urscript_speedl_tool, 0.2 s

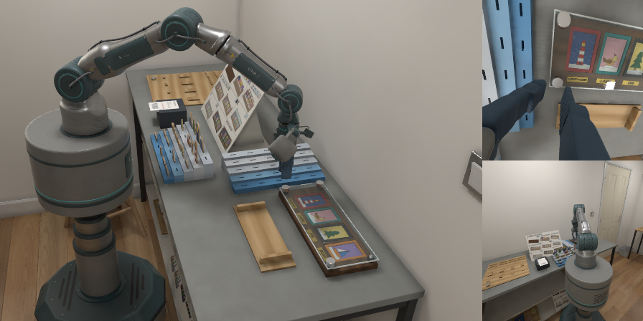R 169 877 1362, 1 99 -14, 9 -14 -99, 30. Base. Camera 974, 2 52 85, 100 -3 0

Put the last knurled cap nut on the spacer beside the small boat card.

speedl(in_tool([-0.105, -0.164, -0.152, 0.00, 0.11, -0.73]), a=5)
rq_move(171)
set_base([0.000, 0.000, 0.00])
